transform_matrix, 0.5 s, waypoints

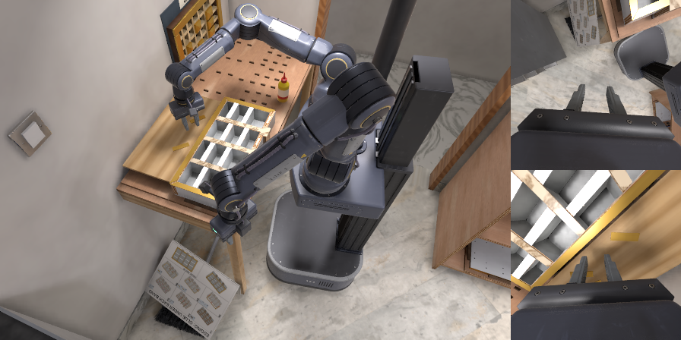R 551 -11 945, 0 0 -100, 75 66 0, 31. L 279 425 1052, 0 -1 -100, -58 -81 1, 40. Base. Camera 151 770 1879, 12 -55 -83, -98 -19 -2
right matrix: -0.658 0.753 -0.002 0.551 0.753 0.658 0.001 -0.011 0.002 -0.001 -1.000 0.945; gripper: 0.031
left matrix: 0.812 -0.584 -0.002 0.279 -0.584 -0.812 -0.008 0.425 0.002 0.008 -1.000 1.052; gripper: 0.040
base: 0.000 0.000 0.000

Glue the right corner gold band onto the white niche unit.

right matrix: -0.858 0.513 0.003 0.621 0.513 0.858 0.000 -0.089 -0.002 0.002 -1.000 0.938
left matrix: 0.812 -0.584 -0.003 0.279 -0.584 -0.812 -0.007 0.425 0.001 0.008 -1.000 1.052
